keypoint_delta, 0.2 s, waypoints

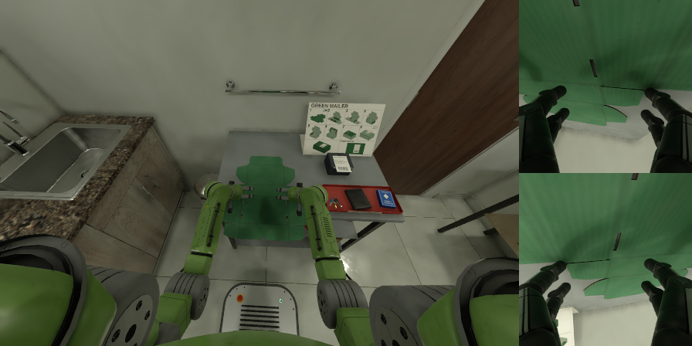R 154 753 454, -17 82 55, -98 -16 -8, 109, tips 19 -63 146, 18 63 147, -18 63 147, -18 -62 147. L -99 752 465, 22 82 53, -97 16 16, 110, tips 19 63 146, 18 -63 146, -18 -63 146, -18 63 146. Base. Camera 1587, 0 79 61, 100 0 0

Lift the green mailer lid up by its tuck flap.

R501504499501504499493499500t502497500i500502500m500502500r500498500 L499504500496504498506499498t501506499i500499500m500499500r500501500 B500500500
